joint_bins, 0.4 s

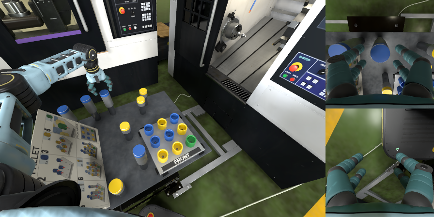R joints 8 15 -114 32 6 -15 17, 87 -234 509, 0 0 -100, 0 100 0, 63, tips 19 -40 131, 19 40 131, -19 40 131, -19 -40 131. L joints 86 58 -93 57 -94 77 -45, 565 513 1031, 11 10 -99, 71 -71 0, 60, tips 19 38 131, 19 -38 131, -19 -38 131, -19 38 131. Torso joints 811. Base. Head 17 49. Camera 127 25 1509, 63 19 -75, 30 -96 0

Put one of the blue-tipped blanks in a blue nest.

128 128 128 128 127 128 128 144 128 128 128 128 128 128 128 128 128 128 128 128 113 121 126 118 130 112 126 138 128 128 128 128 128 128 128 128 128 128 128 128 128 128 128 128 128 128
